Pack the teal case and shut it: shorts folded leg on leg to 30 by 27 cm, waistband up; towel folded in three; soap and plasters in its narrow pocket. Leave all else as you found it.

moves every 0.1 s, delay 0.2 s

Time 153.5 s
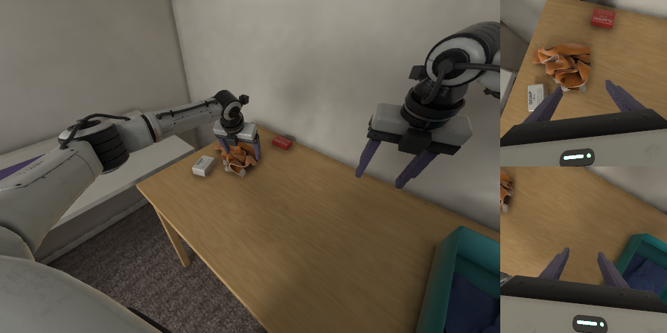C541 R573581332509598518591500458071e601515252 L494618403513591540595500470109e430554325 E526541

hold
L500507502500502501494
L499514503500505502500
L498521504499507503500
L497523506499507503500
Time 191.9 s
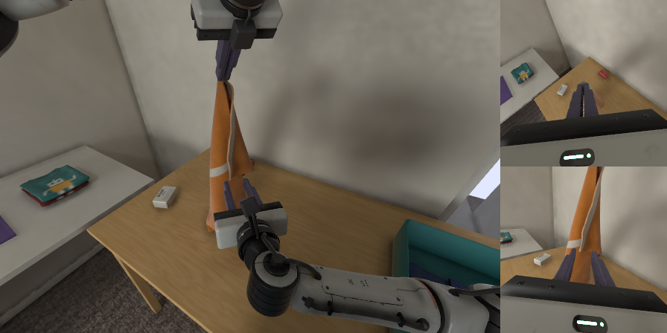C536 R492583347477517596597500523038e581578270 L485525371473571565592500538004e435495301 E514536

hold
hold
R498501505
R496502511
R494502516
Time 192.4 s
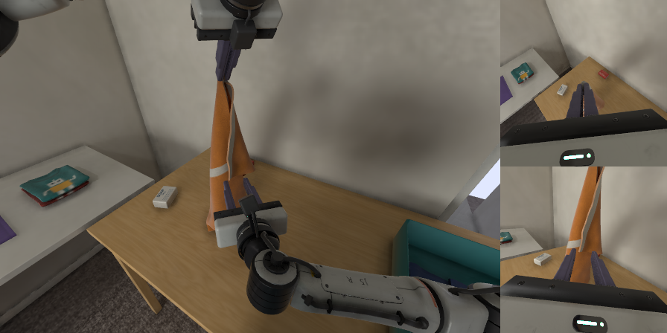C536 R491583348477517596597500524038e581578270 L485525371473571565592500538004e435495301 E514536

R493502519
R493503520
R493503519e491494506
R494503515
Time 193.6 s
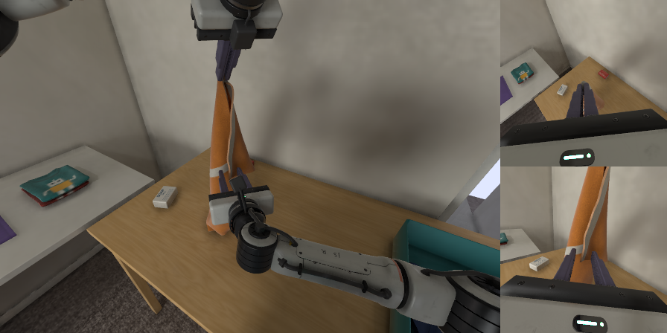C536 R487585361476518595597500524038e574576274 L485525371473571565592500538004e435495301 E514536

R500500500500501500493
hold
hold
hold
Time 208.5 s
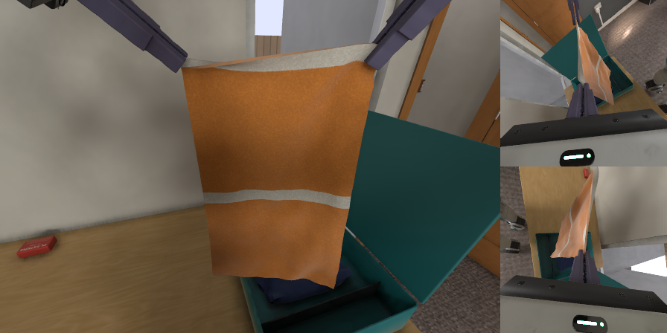C529 R542502330458584534501462593003e605499267 L476502330570567527500537407004e392512275 E500529

L498500500
hold
hold
hold
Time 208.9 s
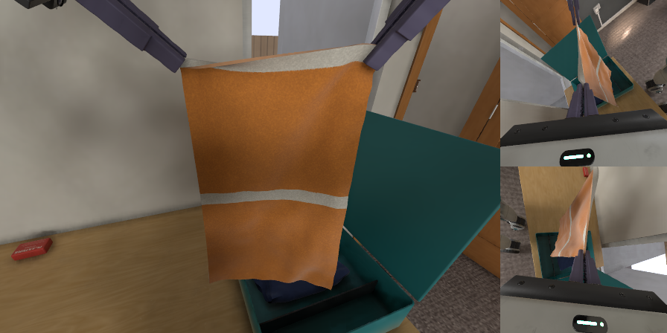C529 R542502330458584534501463593003e605499266 L476502330570566527500538407004e392512276 E500529

R500499500
hold
hold
R500500500
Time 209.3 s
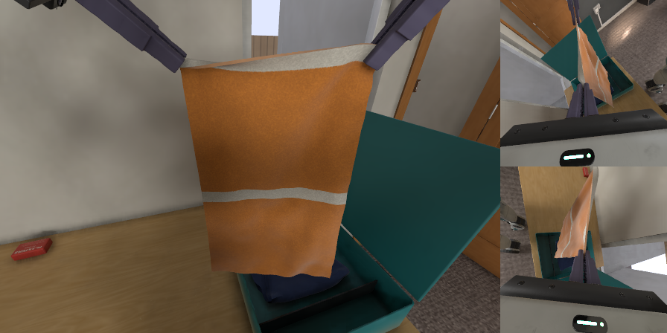C529 R542502330458584534501463593003e605499266 L476502330570566527500537407004e392512276 E500529

hold
E489510
E466534
E439561
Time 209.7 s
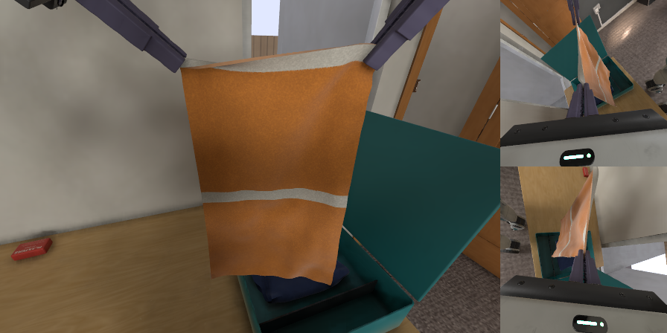C529 R542502330458584534500462593003e605499267 L476502330570566527500537407004e392512275 E500529

E425575
E434566
hold
hold
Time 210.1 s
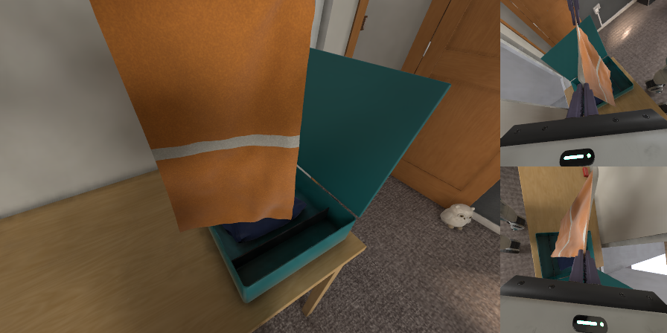C543 R515497339451584523477462590003e592493293 L451497323561566543523537410004e384507249 E486543

hold
hold
hold
hold
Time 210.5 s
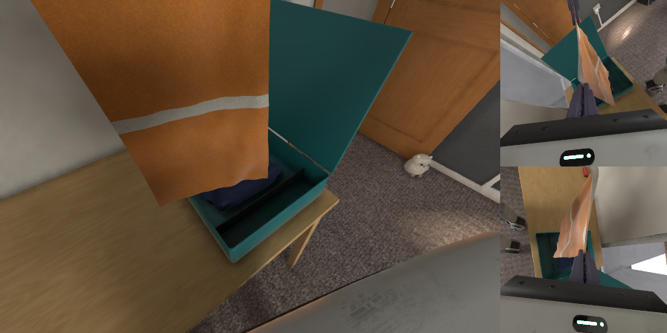C549 R504494341449584518469462587003e585491303 L442494319556566549532537413004e382504239 E480549

hold
hold
hold
hold
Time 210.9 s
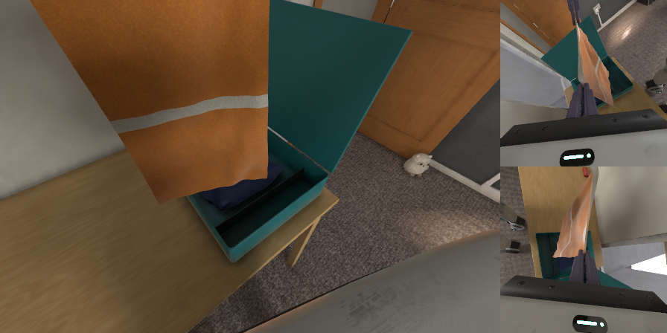C549 R504494341449584518469462587003e585491304 L442494319556566549532537413004e382504239 E480549

hold
hold
hold
hold
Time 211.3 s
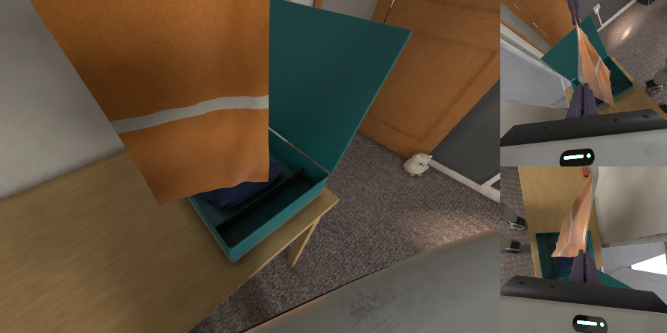C549 R504494341449584518469462587003e585491304 L442494319556566549532537413004e382504239 E480549

hold
hold
hold
hold
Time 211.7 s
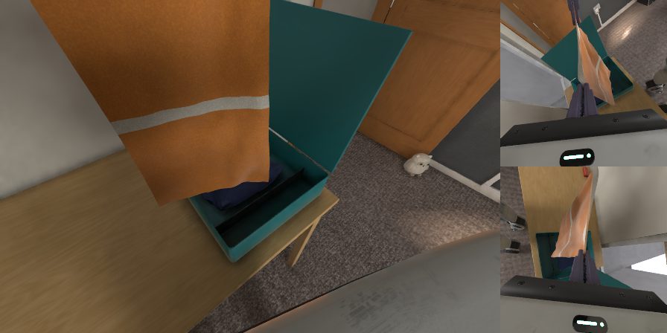C549 R504494341449584518469462587003e585491304 L442494319556566549532537413004e382504239 E480549

hold
hold
hold
hold
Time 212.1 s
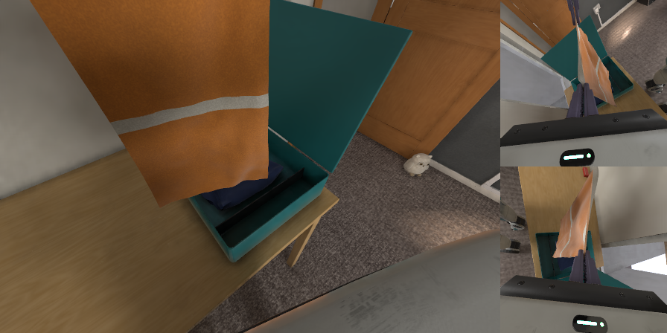C549 R504494341449584518469462587003e585491304 L442494319556566549532537413004e382504239 E480549

hold
hold
hold
hold
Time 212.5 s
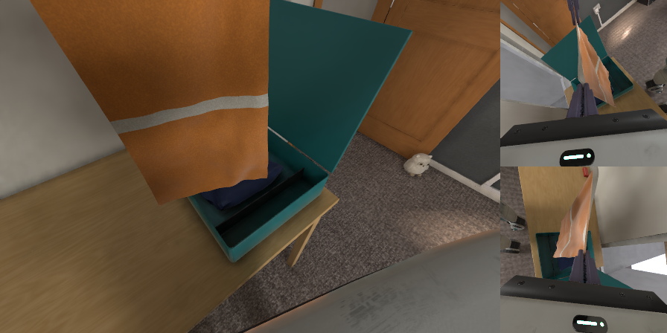C549 R504494341449584518469462587003e585491304 L442494319556566549532537413004e382504239 E480549

hold
hold
hold
hold
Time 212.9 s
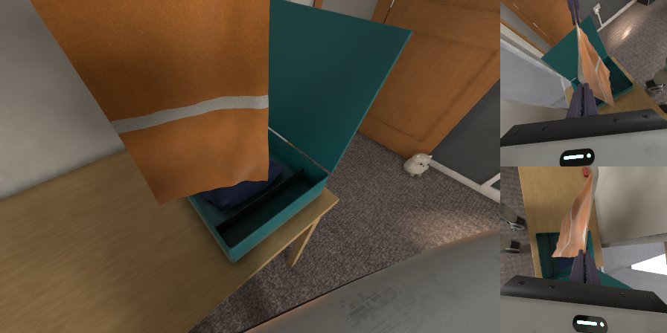C549 R504494341449584518469462587003e585491304 L442494319556566549532537413004e382504239 E480549

hold
R503500500500499500500 L503500499
R506500501 L507500498500499500500
R508500501499498501500 L510500498500498500500
R509500501499498501500 L510500497500498500500
R511501502499498501500 L511501497499498500500
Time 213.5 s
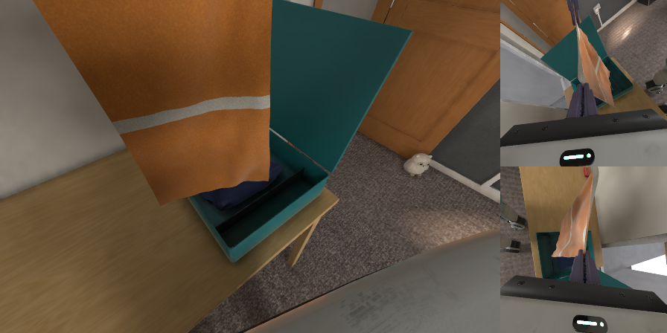C549 R505495341449584517468463587003e586491304 L443495318556566550533537413004e382504239 E480549

R512501502499497500500 L513501496499498500500
R512500501499497500500 L515500496499498500500
R512500501499497501500 L515500496500497500500
R514501502499497501500 L516501496500497500500
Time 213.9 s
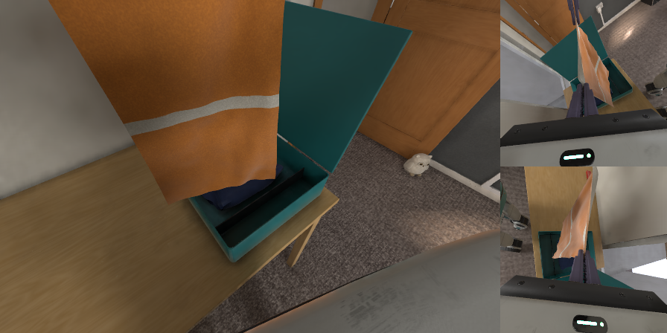C549 R510495342447584514465463586003e588493304 L448495317554567551536537414004e383503239 E480549

R515501502499497501500 L517501496499497499500
R515501502499497500500 L518501496499497499500
R515501502499496500500 L518501495499497500500
R515500502499496501500 L519500495499497500500e505491499
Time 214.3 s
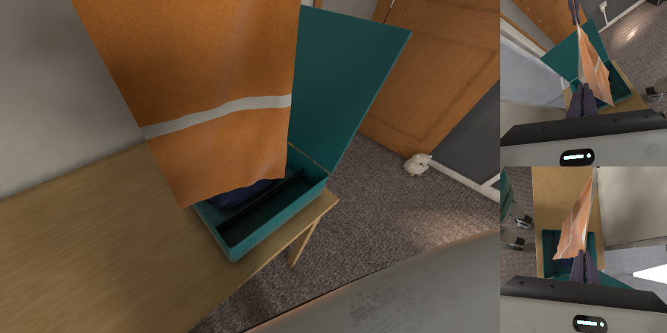C549 R516495343445583510461464585003e590495304 L456495315552567553540536416004e384502239 E480549

R516501502498496501500 L520500495499497500500
R516501502498496500500 L520501495499497500500
R516501502499496500500e504500498 L519501495499497499500
R515501502499496501500e505500497 L519501495500497499500
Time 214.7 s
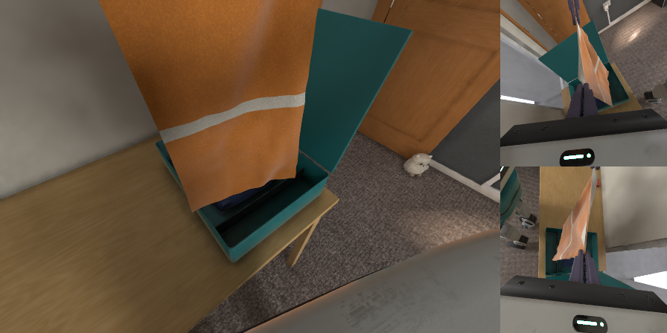C549 R522495344444583505457465583003e592497304 L464495313550567555544535417004e386498240 E480549

R516500502499496501500 L519501495500497500500
R516500502499497500500 L519500495499497500500
R515501502499497500500e503499498 L519500496499496499500
R514501502499496500500e504495494 L518501496499496499500
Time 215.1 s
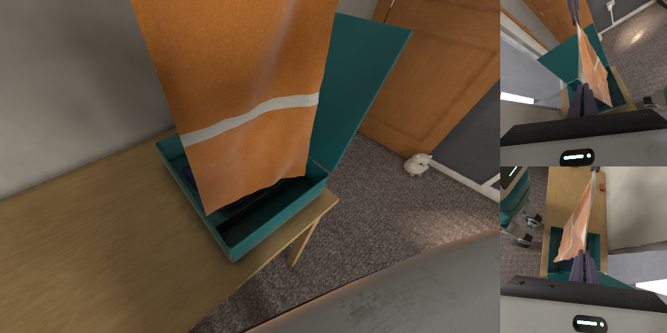C549 R529496345443582500452466581003e594498303 L473496311547567557548534419004e389494241 E480549

R514500502498496500500e503491491 L518501495500497500500
R513501502498497500500e502490491 L517501496500498500500
R512501501499497501500e503490491 L516501497499498499500
R511501501499497501500e502490490 L514500497499497499500
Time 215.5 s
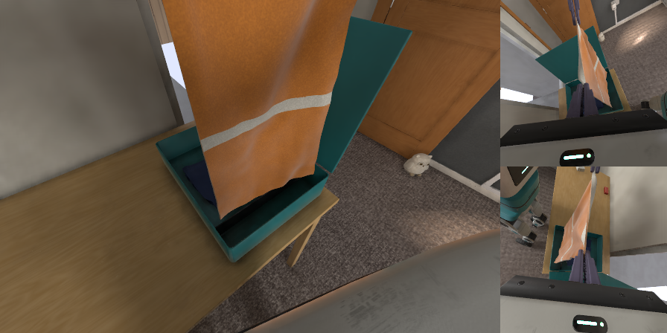C549 R536496345443582495448468579003e595496301 L481496309545568558553533422004e394490242 E480549

R511500501499497500500e499488491 L514500496500497500500
R510500501e498488492 L513500496500498500500
R509500501500498500500e497489492 L511500497499498499500
R508500501500498500500e496489492 L509501498
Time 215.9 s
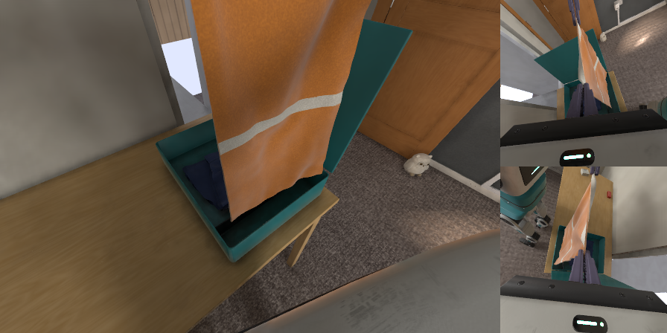C549 R541497346442581491444469577003e596491297 L488497308543568560556532424004e398487243 E480549

R506500501499498500500e495491494 L508501499500499500500
R503500501e496495497 L505500499
Re499498498
hold
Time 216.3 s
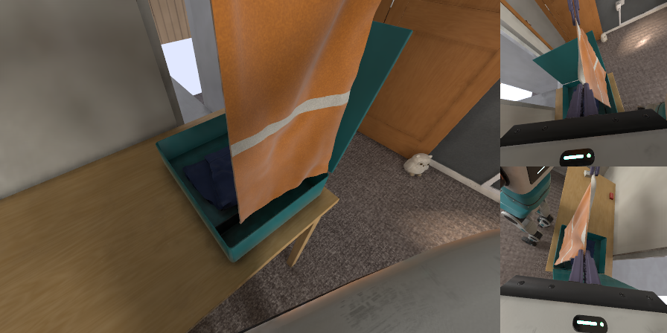C549 R545497346442581489442469576003e594486294 L493497307542568560558531425004e401484244 E480549

hold
hold
hold
hold
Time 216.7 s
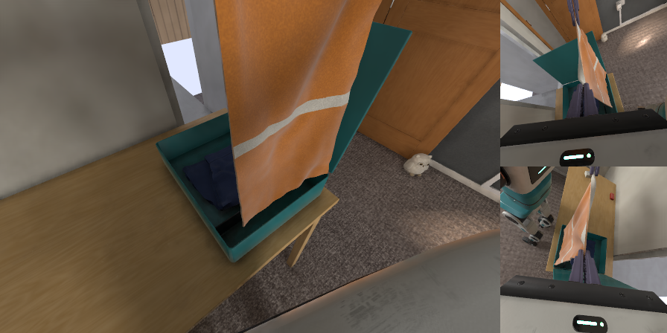C549 R545497346442581489442469576003e594486294 L493497307542568560558531425004e401484244 E480549

hold
hold
hold
hold
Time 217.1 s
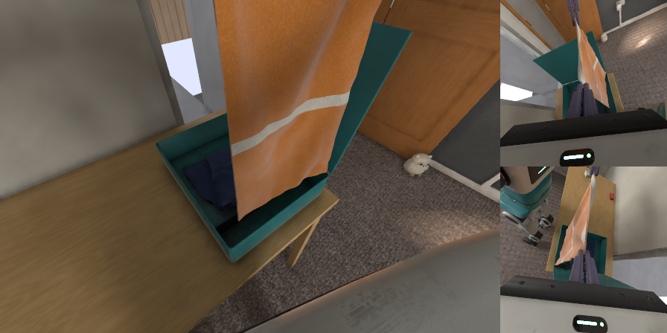C549 R545497346442581489442469576003e594486294 L493497307542568560558531425004e401484244 E480549

hold
hold
hold
hold
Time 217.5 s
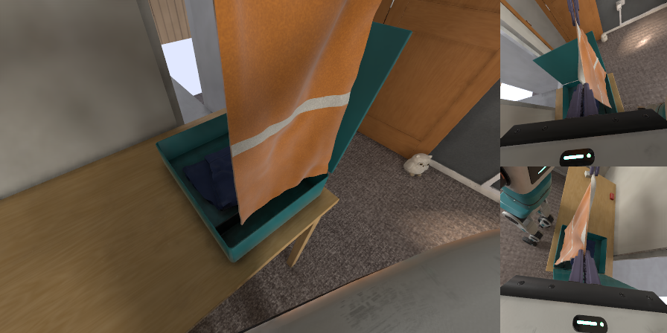C549 R545497346442581489442469576003e594486294 L493497307542568560558531425004e401484244 E480549

hold
hold
hold
hold
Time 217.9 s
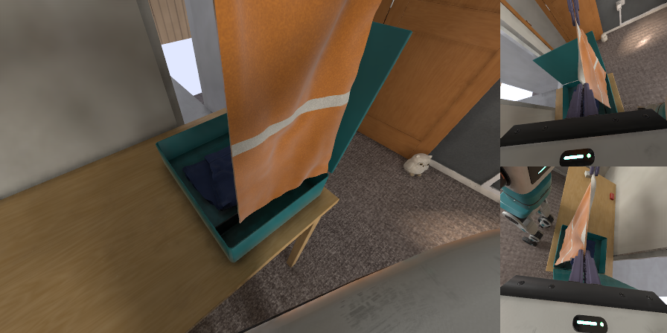C549 R545497346442581489442469576003e594486294 L493497307542568560558531425004e401484244 E480549

hold
hold
hold
hold
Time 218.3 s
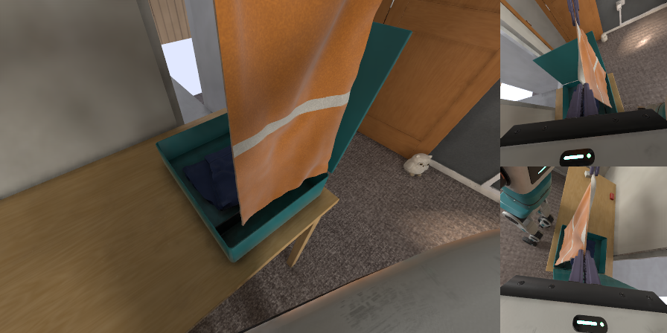C549 R545497346442581489442469576003e594486294 L493497307542568560558531425004e401484244 E480549

hold
hold
hold
hold
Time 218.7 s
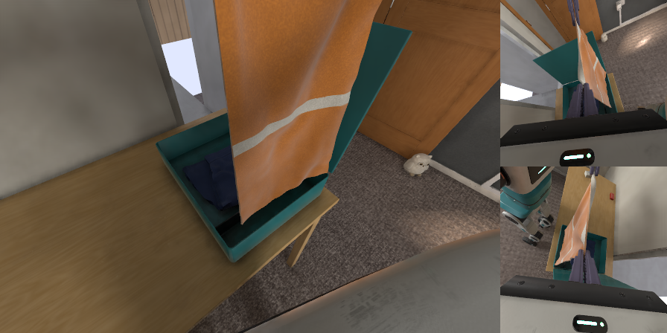C549 R545497346442581489442469576003e594486294 L493497307542568560558531425004e401484244 E480549

R497502503 L496501503
R494504506501500500500 L493502506499499500500
R492506507501501499500 L491503507499499501500
R492507507501501498500e498504505 L492504506
R495508505502501498500e501506504 L494505504
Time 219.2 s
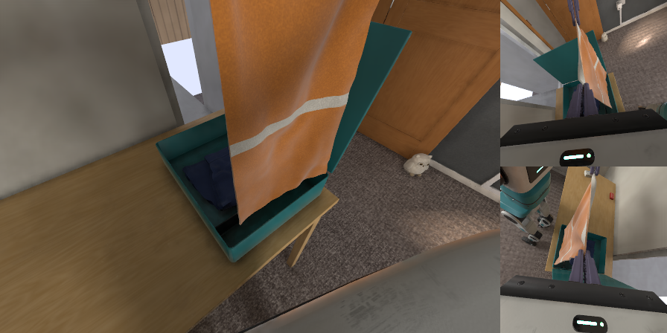C549 R543498348442581489442469575003e593486294 L491497308541568560559531425004e401485244 E480549

R498509502502501498500e507506500 L497508503499500501500
R499511501502501497500e509506498 L499511501
R500514501503501496500e511506497 L500514500499499501500
R500517500504501496500 L500517500
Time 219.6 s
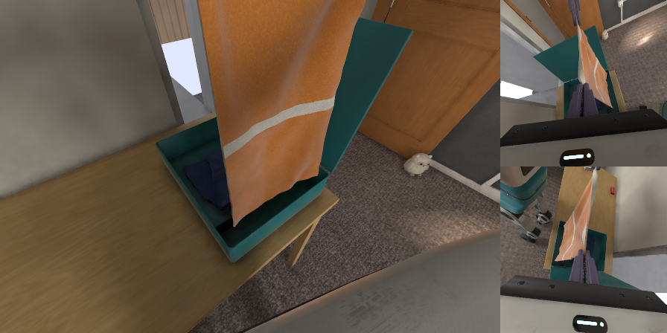C549 R541501350445583492442469576003e594488295 L489500310540569560558531425004e400486245 E480549

R500519500504502496500 L500520500499499501500
R500521500504502495500 L500522500
R500523500504502494500e512511498 L500523500499500501500e495505500
R500524500504502494500 L499523501e496504500
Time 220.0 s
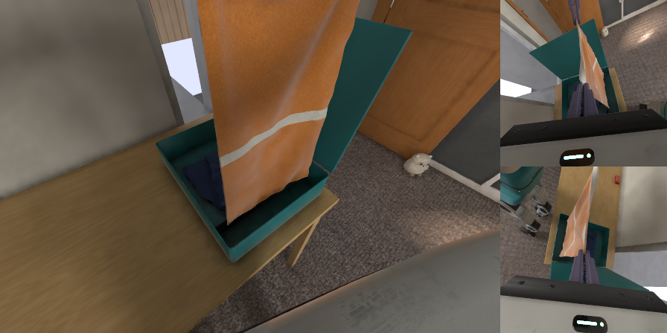C549 R541509350450587498442469575003e600491294 L489507310539571559559531425004e398488246 E480549

R500524501504502495500 L500523501499500501500
R500522501504502495500 L499524500
R499521501504502495500 L499522501499499501500
R497520504503502495500 L496520504499499501500
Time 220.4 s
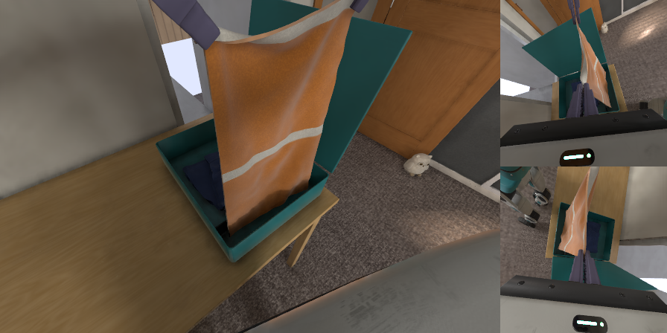C549 R541520350458591505442469575003e606495292 L489518311538572558558531425004e396491246 E480549

R495520507503502495500 L495520507499500502500
R492519510503502496500 L492519510499499502500
R490518512504502496500 L490519512
R490518513503501496500e492496504 L489518513499499501500
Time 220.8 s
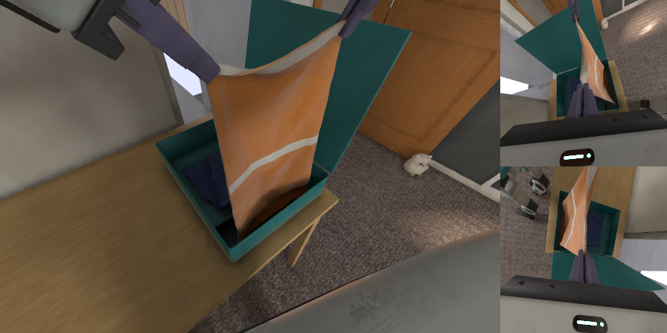C549 R539529352465593511442470576003e607497293 L487527313536573558558531425004e395494248 E480549

R490517513503501496500 L489517513e497507502
R490516513503502496500 L490516513499499502500
R491516512503502496500 L491516512
R491515512503501497500 L491516512499499501500
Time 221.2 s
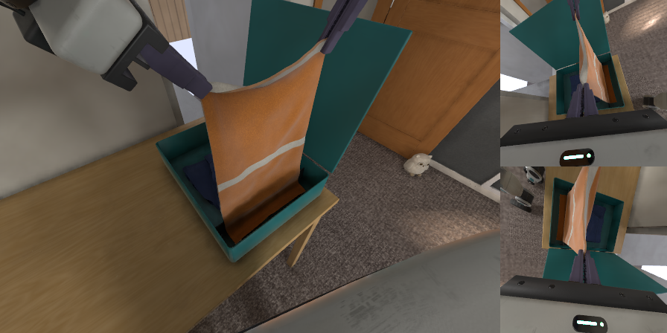C549 R535537358472595516442470576003e604496295 L483536318534575557559531425004e393498249 E480549

R491515512503501497500 L491515511499499501500
R492514511503501497500 L491514511499500502500
R492513511503501497500 L491513511
R492512511503501497500 L492513510499499501500
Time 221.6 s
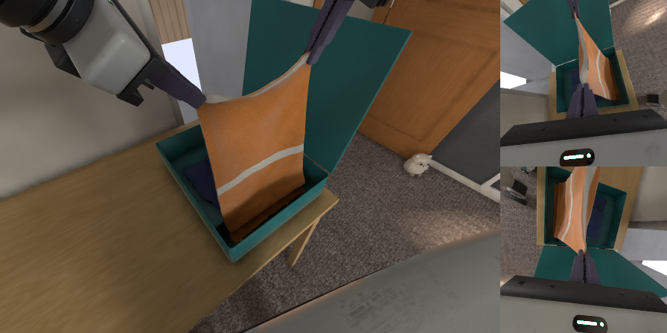C549 R531544363477595521442470576003e599496298 L479543323531577556559531425004e392502251 E480549

R492511510502501497500e491504508 L492511510
R493510509502501498500e492505508 L493510510499499501500
R493510509502501498500 L493510509
R493508509503501498500 L493509508500500501500
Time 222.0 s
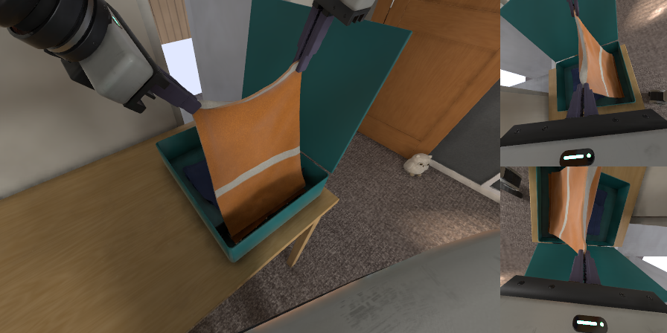C549 R527549368482595525442470576003e595496302 L475548328530578555558531425004e391505253 E480549

R494507507502501498500 L493508507500500501500
R495506506 L495506507499499501500
R496506506501500499500 L496505506
L498503503
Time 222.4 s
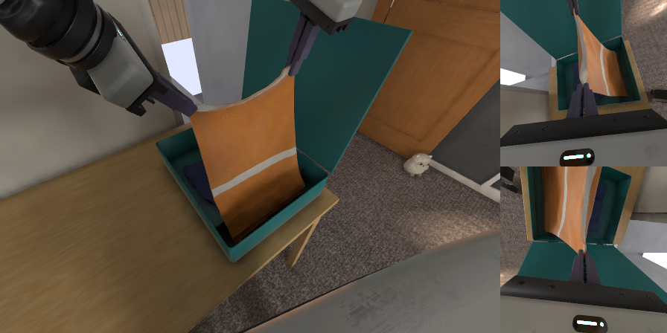C549 R524553372486595528442469576003e591496304 L472552332528579554558531425004e391508254 E480549

hold
hold
hold
hold
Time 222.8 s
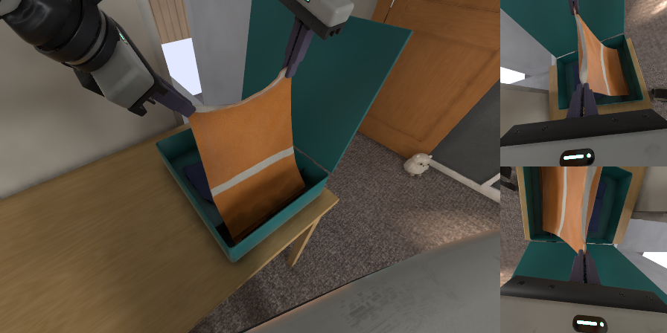C549 R523555373487595529442469575003e589497305 L471554334528579554559531425004e391508254 E480549

hold
L500500500
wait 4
R496500504501500500500 L497500504500500501500e501496499
R493500509502501500500 L493500509
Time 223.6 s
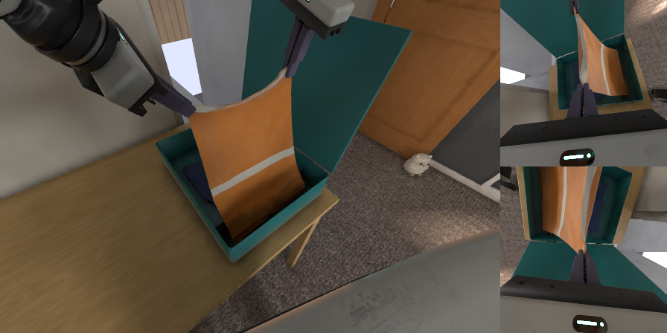C549 R523555373487595529442469575003e589497305 L471554334528579554559531425004e391508254 E480549

R490500513502501500500 L490500513501500502500
R488500515503500500500 L488500515502499502500
R487500517504500500500 L487500517502499503500
R486500518504501500500 L486499518502499503500
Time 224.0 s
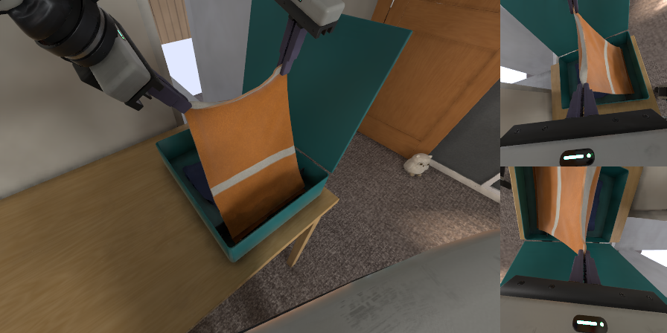C549 R520555378487594531443467575003e586497307 L468554338526580555558533425004e392508255 E480549

R486500519504501500500 L485500518502499503500
R486500519504500501500e483500506 L485500518
R486500518503500501500e483500505 L486500518501499502500
R488500516503501501500e484501505 L488499516502499503500
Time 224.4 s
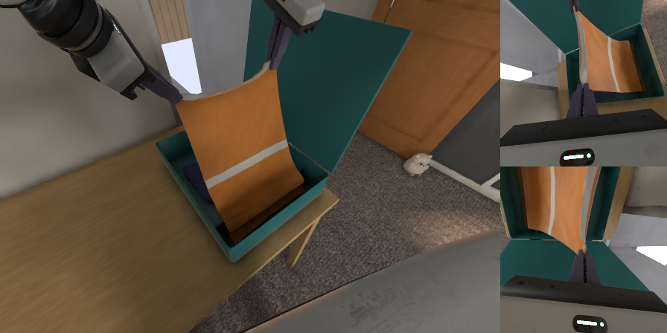C549 R514555386487592536443463574003e579497310 L462554346522579557557537427004e393509256 E480549

R490500513503501500500 L490500513
R492499510503500500500 L492500510501500502500
R495499506 L495500505
R499500502
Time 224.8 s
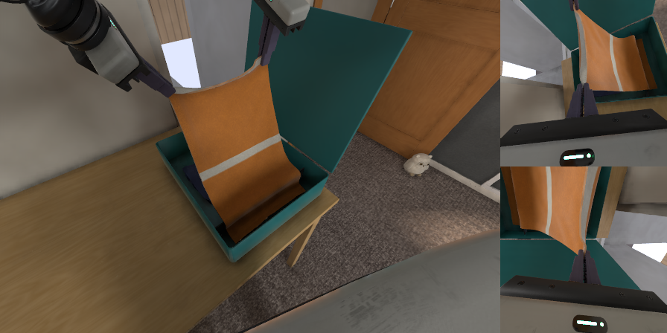C549 R509555392487591540444460573003e571498312 L457554352519579558556540428004e394510258 E480549

hold
L500499500
hold
hold
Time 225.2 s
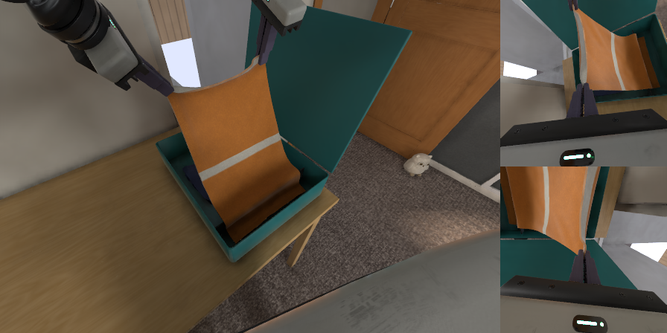C549 R508555393487590541444459572003e570498313 L456554353518579558556540428004e394510258 E480549

hold
hold
hold
hold
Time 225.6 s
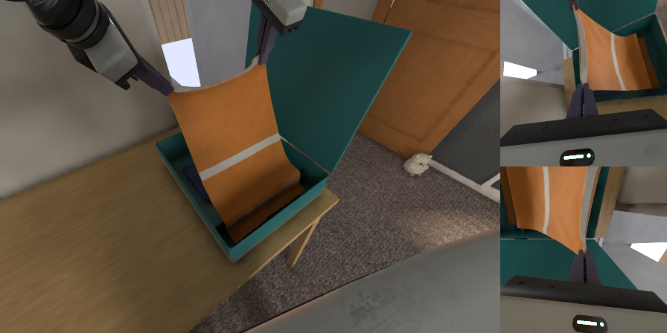C549 R508555393487590540444459572003e570498313 L456554353518579558556540428004e394510258 E480549

hold
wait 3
R499496501501500501500 L499496501501500501500
R498492503502500502500 L498492503502500501500
R498488504502500503500 L497488504503500501500
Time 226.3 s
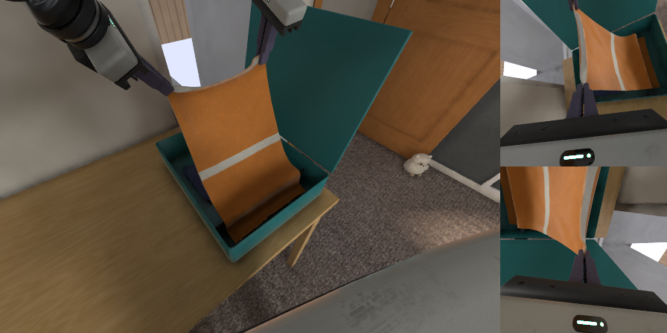C549 R508555393487590541444459572003e570498313 L456554353518579559556541428004e394510258 E480549

R497486504502499503500 L497486504504500502500
R496484505503499504500 L496484505504500502500e501491496
R496483506503500504500 L496483505504500502500
R496482506503499504500 L496482505504500503500
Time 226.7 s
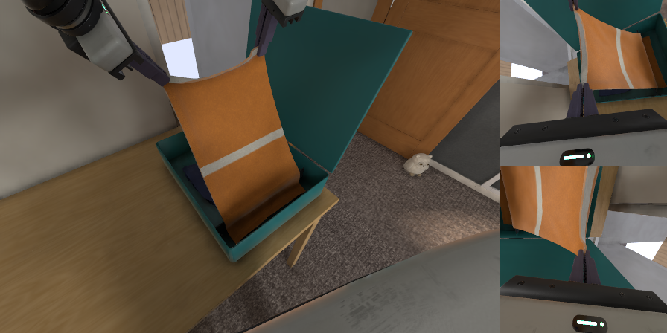C549 R507549395482588543445455571003e571498312 L455548355517576562555545430004e394509258 E480549

R495481505503499504500 L495481506505500503500
R496481506504499504500 L495482506505501502500
R496482506504499504500e500495498 L495482505504501502500
R496484505503499504500e500494497 L496483505504500502500
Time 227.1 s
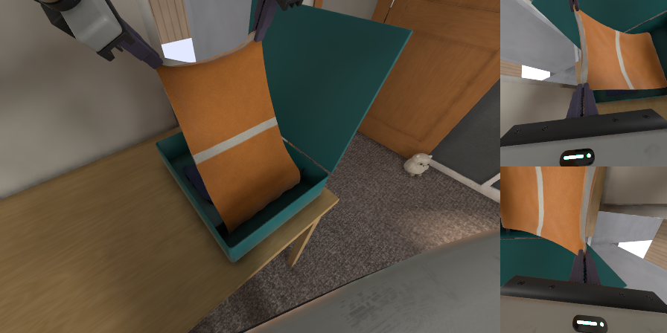C549 R505541397477585547448448568003e571497312 L453540358514573567553552433004e395505257 E480549

R496485504502499504500 L497485504504500502500
R497488504502500503500 L497488504503500502500
R498491503502500502500 L498490503502500502500
R498492502502500502500 L499492502502500501500
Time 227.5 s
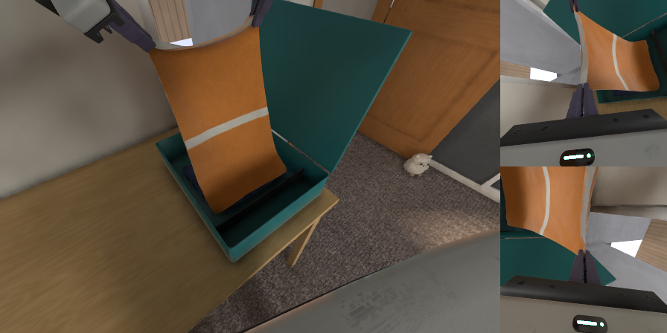C549 R503534400471582550450443565003e571495311 L451533360512569571550557435004e395503256 E480549

R499492502502500502500 L499492501502500501500
R499491502 L498492502502500501500
R499490502502500502500 L498491502502500502500
R498489502503499502500 L498489502503500502500
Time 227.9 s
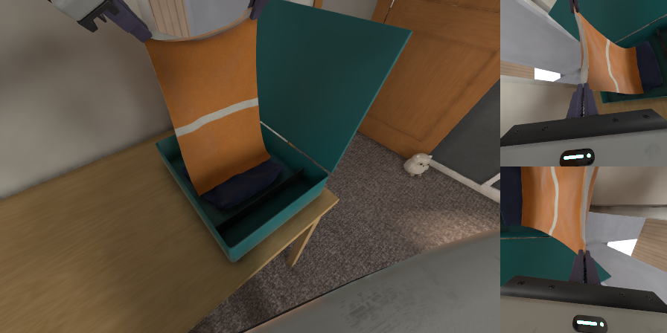C549 R502531400469580552452440564003e571495311 L450529361511568573549560437004e396502255 E480549

R498488503503499502500 L498487503503500502500
R497486503502500503500 L497487503503501502500
R497486503502500503500 L498487503503501502500
R498486503503500503500 L497485503504500502500e501493496
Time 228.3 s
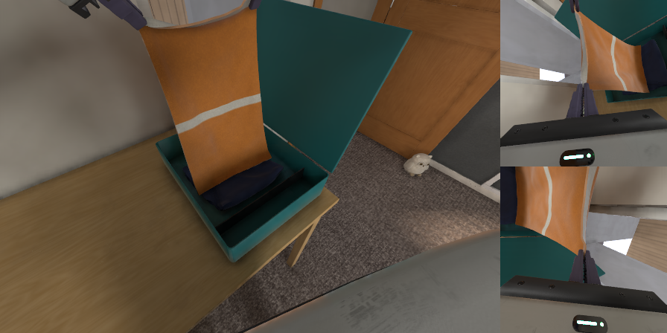C549 R502525402466577554453436561003e572494310 L449524362510565575547564439004e396501255 E480549

R498485503504499503500 L498485503504500502500
R498485503503499503500 L498486503504500502500
R497486504503500503500 L498486503503501502500
R497488503503500502500 L497486503503501502500
